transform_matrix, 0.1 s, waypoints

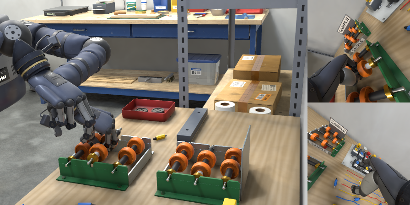R 487 -373 203, 0 0 -100, 97 -24 0, 53, tips 15 13 124, 24 81 125, 6 81 125, -10 40 66, -21 39 60. L 475 -149 52, 2 29 -96, -100 2 -2, 0, tips 16 -43 122, 24 -52 126, 7 -49 124, -10 -43 56, -22 -41 51. Base. Camera 805 -1069 523, -19 92 -33, 98 18 -4
right matrix: 0.241 0.971 -0.001 0.487 0.971 -0.241 -0.002 -0.373 -0.003 -0.001 -1.000 0.203; gripper: 0.053; thumb: 0.015 0.013 0.124; index: 0.024 0.081 0.125; middle: 0.006 0.081 0.125; ring: -0.010 0.040 0.066; little: -0.021 0.039 0.060
left matrix: -0.014 -1.000 0.022 0.475 -0.957 0.020 0.291 -0.149 -0.291 -0.016 -0.957 0.052; gripper: 0.000; thumb: 0.016 -0.043 0.122; index: 0.024 -0.052 0.126; middle: 0.007 -0.049 0.124; ring: -0.010 -0.043 0.056; little: -0.022 -0.041 0.051
base: 0.000 0.000 0.000

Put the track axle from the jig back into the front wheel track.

right matrix: 0.235 0.972 -0.006 0.486 0.972 -0.235 -0.006 -0.372 -0.007 -0.004 -1.000 0.203; thumb: 0.014 0.012 0.124; ring: -0.010 0.041 0.065; little: -0.021 0.039 0.059
left matrix: -0.004 -1.000 0.020 0.474 -0.958 0.009 0.288 -0.149 -0.288 -0.018 -0.957 0.043; thumb: 0.017 -0.059 0.115; index: 0.020 -0.039 0.120; middle: 0.006 -0.042 0.120; ring: -0.010 -0.043 0.055; little: -0.021 -0.041 0.051
